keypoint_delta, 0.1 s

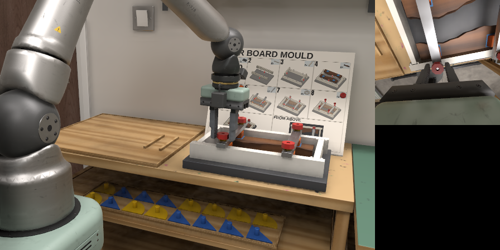R 93 279 915, 0 100 0, 88 0 -48, 38. Base. Camera 375, 0 27 96, 100 -2 0

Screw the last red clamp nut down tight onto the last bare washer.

R500500500493499479507499521 B500500500
